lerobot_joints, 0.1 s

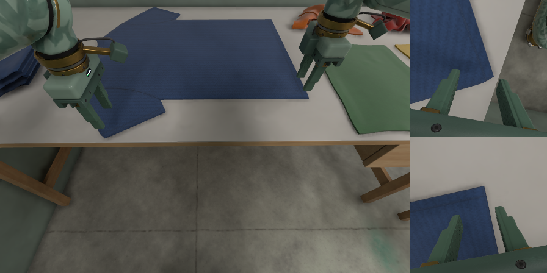R joints 118 39 -98 76 -117 110 -89, 640 -263 855, -1 0 -100, -100 -1 1, 44. L joints 96 48 -65 112 139 -136 24, 517 228 859, 1 0 -100, -100 -1 -1, 49. Torso joints 147. Base. Head 0 54. Camera 233 0 1166, 58 0 -81, 0 -100 0
{"right_j1.pos": 118.4, "right_j2.pos": 38.6, "right_j3.pos": -98.1, "right_j4.pos": 76.3, "right_j5.pos": -117.2, "right_j6.pos": 109.7, "right_j7.pos": -89.1, "right_grip.pos": 40, "left_j1.pos": 96.1, "left_j2.pos": 48.4, "left_j3.pos": -65.4, "left_j4.pos": 112.4, "left_j5.pos": 138.6, "left_j6.pos": -136.3, "left_j7.pos": 23.8, "left_grip.pos": 45, "t1.pos": 146.7, "forward.pos": 0.0, "left.pos": 0.0, "turn_left.pos": 0.0, "pan.pos": -0.1, "tilt.pos": 54.3}

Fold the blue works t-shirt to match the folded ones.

{"right_j1.pos": 118.0, "right_j2.pos": 38.5, "right_j3.pos": -98.1, "right_j4.pos": 76.1, "right_j5.pos": -117.3, "right_j6.pos": 109.3, "right_j7.pos": -88.9, "right_grip.pos": 40, "left_j1.pos": 95.7, "left_j2.pos": 48.3, "left_j3.pos": -65.2, "left_j4.pos": 112.3, "left_j5.pos": 138.1, "left_j6.pos": -136.1, "left_j7.pos": 23.5, "left_grip.pos": 45, "t1.pos": 146.7, "forward.pos": -0.2, "left.pos": 0.0, "turn_left.pos": 0.0, "pan.pos": -0.1, "tilt.pos": 54.4}
